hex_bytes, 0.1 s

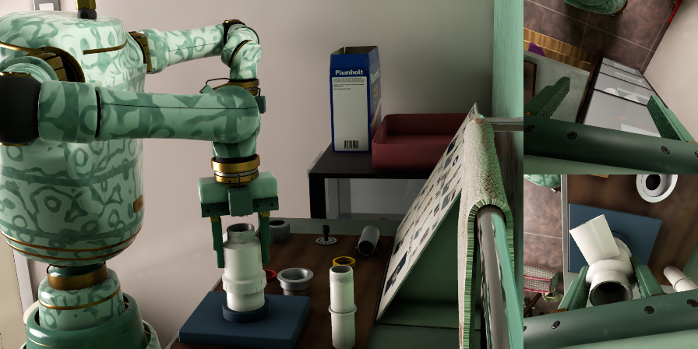R -53 390 989, 0 100 0, 99 0 13, 55. L -54 360 1589, 0 100 0, 14 0 99, 110. Base. Camera 514, -2 26 97, 100 6 0

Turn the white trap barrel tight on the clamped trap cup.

800800800800800800653800800800800800800000800800800
